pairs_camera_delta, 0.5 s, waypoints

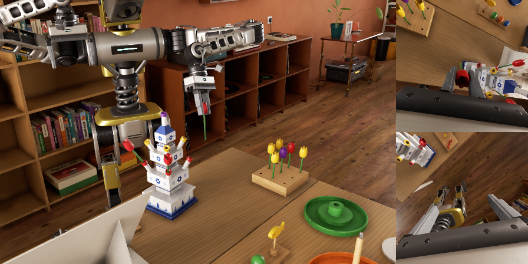R -411 -230 1226, 3 92 40, -94 16 -29, 110. L 21 -71 1282, 16 99 -3, -65 8 -75, 26. Base. Camera 1505, -3 -92 -40

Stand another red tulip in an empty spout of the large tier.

R: position x=+0 y=+0 z=+0 | L: position x=-121 y=+16 z=+17 rotation rx=-6.5 ry=-1.3 rz=-1.8 grip=-26
